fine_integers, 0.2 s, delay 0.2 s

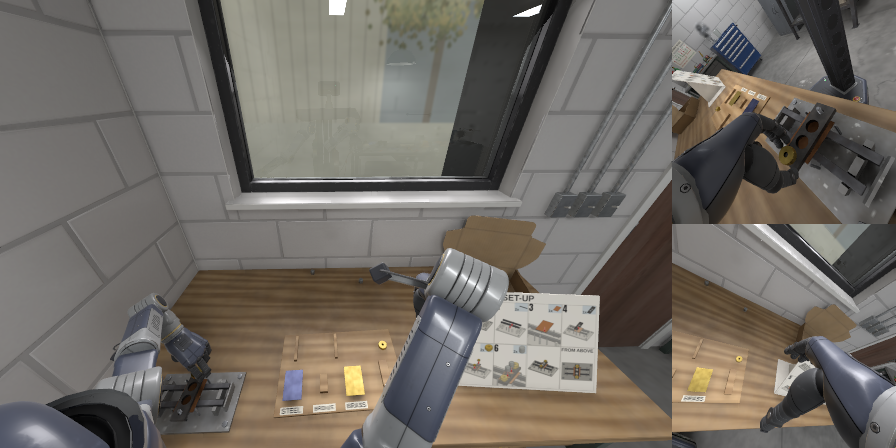R 466 -38 398, 0 0 -100, 100 0 0, 96, tips 15 -12 123, 21 106 124, 4 106 125, -13 107 122, -28 104 102. L 325 545 74, 1 -1 -100, 11 99 -1, 39, tips 15 -20 124, 24 -74 126, 7 -74 126, -10 -39 64, -21 -40 58. Base. Camera 119 32 803, 82 27 -51, 31 -95 0
46610,-3827,39840,-22214,-22214,53,9600,1492,-1203,12306,2112,10564,12424,394,10632,12533,-1256,10667,12163,-2816,10435,10223,32537,54498,7371,1716,31308,-136,3910,1486,-1996,12440,2362,-7386,12554,656,-7426,12569,-950,-3907,6388,-2146,-3958,5828,0,0,0

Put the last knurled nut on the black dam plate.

46601,-3814,39844,-22213,-22214,38,9600,1492,-1200,12307,2112,10562,12425,393,10631,12533,-1256,10666,12164,-2816,10434,10224,34447,51100,11333,784,31351,-134,3905,1467,-1998,12440,2363,-7441,12556,652,-7434,12565,-961,-3925,6546,-2063,-3944,5980,-6,1,1
